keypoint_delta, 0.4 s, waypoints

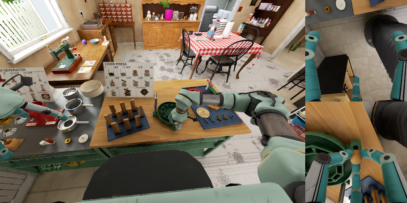R 159 580 339, 0 100 1, -83 1 -56, 16, tips 0 -16 145, 14 9 145, -13 8 145. L -378 300 161, 0 100 0, 90 0 43, 142, tips 0 82 147, 71 -41 147, -71 -41 147. Base. Head -4 47. Camera 665, 1 73 68, 100 -2 0

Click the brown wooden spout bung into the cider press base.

R500502498496501498503501503t500525485i469481476m530481476 L500500500 B500500500
